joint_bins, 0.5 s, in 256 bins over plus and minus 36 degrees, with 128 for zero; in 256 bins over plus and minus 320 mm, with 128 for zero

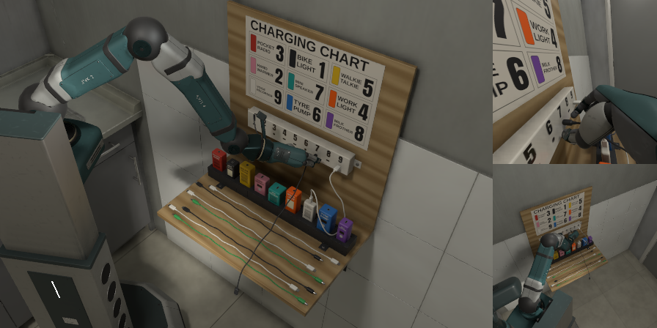R joints 81 51 102 -41 60, 200 -684 1065, 61 -55 -58, -58 -80 15, 14, tips 14 27 124, 16 68 125, 7 44 67. Torso joints 784. Base. Camera -859 -675 1989, 73 12 -67, 16 -99 0

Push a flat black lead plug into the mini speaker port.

135 107 163 120 98 37 128 128 128 128 128 128 128 128 129 128 128 128 128
